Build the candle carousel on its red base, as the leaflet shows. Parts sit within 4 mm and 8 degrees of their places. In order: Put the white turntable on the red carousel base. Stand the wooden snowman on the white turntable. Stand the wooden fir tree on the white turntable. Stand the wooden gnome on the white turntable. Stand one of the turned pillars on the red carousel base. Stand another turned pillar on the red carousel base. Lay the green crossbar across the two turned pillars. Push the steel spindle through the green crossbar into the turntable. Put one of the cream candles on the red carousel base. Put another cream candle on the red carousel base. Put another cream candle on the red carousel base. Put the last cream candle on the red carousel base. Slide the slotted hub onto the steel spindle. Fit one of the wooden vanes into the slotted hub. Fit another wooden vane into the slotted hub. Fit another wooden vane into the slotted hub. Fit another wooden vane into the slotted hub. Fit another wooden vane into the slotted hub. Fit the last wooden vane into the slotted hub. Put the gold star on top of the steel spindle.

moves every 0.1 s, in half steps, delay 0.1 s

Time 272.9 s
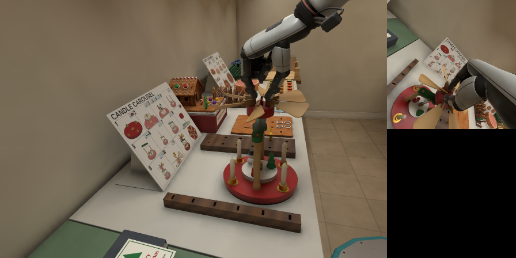C524 R537544405501597526410490543004t522547677i522584678m509560603r486556592l470555583e667453379

R539456575495498502500m500501502r500501502l500501502
R547460589491498504500m499501502
R551468595488496505500
R550480597488496505500
R547492597488496505500
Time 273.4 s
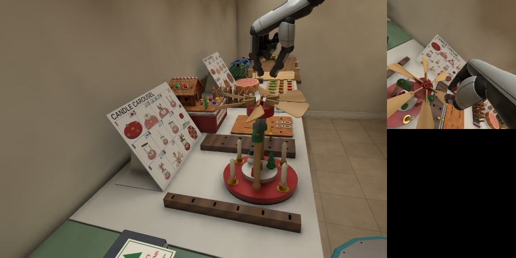C524 R548535429497599517409490541004t522548677i522584678m508561605r486557594l470556585e678453377

R547506595487496504500
R547516593488498505500
R542526581490498506500
R536536572491496504500
R529556559489496504500
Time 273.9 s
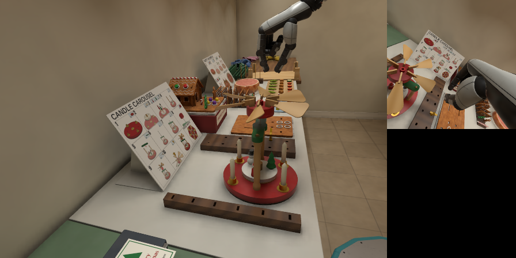C524 R559540452492600505408491538004t522548677i522584678m508561606r486557594l470556585e673453377

R524576550489498504500
R521594542488498505500
R516602535488496505500
R513608527488496505500
R509608518488496505500
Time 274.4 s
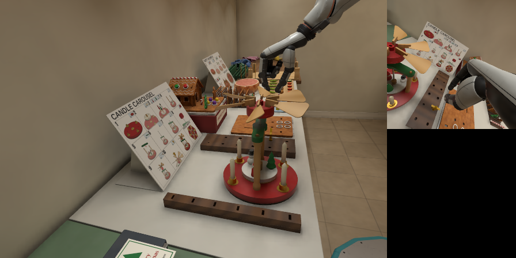C524 R564566463488599492407492536004t522548677i522584678m508561606r486557594l470556585e661454391

R507610513488498505500
R504604509491498504500
R503594504
R500574500499500502500
R501554498
